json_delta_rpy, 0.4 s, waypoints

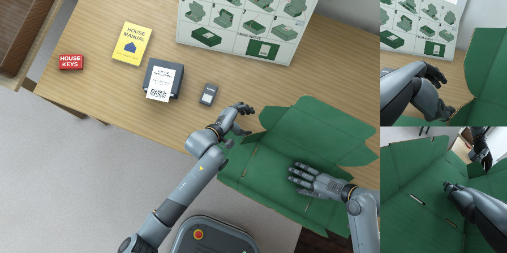R 509 -157 752, 2 -4 -100, 14 99 -4, 29, tips 58 103 74, 33 143 96, 6 155 98, -22 144 96. L 626 140 815, 22 -76 -62, -95 -30 3, 55, tips 17 -11 124, 27 -82 125, 6 -83 125, -16 -83 121. Base. Camera 379 252 1888, 15 6 -99, 37 -93 0

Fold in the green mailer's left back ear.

{"right": {"position": {"x": -4.0, "y": -9.4, "z": -16.7}, "rotation": {"roll": -5.4, "pitch": 2.2, "yaw": -0.3}, "grip": 0.16, "thumb": {"thumb_x": 0.6, "thumb_y": 0.1, "thumb_z": -0.1}, "index": {"index_x": 0.1, "index_y": -2.0, "index_z": 2.3}, "middle": {"middle_x": 0.0, "middle_y": -33.2, "middle_z": 25.9}, "ring": {"ring_x": -0.1, "ring_y": -0.2, "ring_z": 0.2}}, "left": {"position": {"x": -19.2, "y": -32.7, "z": -6.2}, "rotation": {"roll": -10.1, "pitch": 4.9, "yaw": -3.3}, "grip": 0.58, "thumb": {"thumb_x": 0.1, "thumb_y": 0.5, "thumb_z": -0.5}, "index": {"index_x": 0.0, "index_y": -0.7, "index_z": -0.3}, "middle": {"middle_x": 0.0, "middle_y": 0.2, "middle_z": 0.0}, "ring": {"ring_x": -0.3, "ring_y": 0.5, "ring_z": 0.0}}, "base": {"forward": -0.1, "left": 0.0, "turn_left": 0.0}}
